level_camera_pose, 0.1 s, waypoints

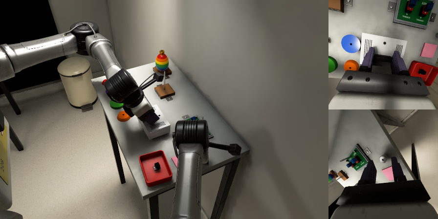R 106 632 460, 24 91 35, -3 37 -93, 40. L -51 612 604, 42 88 21, 43 0 -90, 43. Base. Camera 684, 0 70 72, 100 1 0
R526658365524591535497537407040 L487653401542588521543500410043 B500500500

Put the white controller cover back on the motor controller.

L490641401542588520543500410033
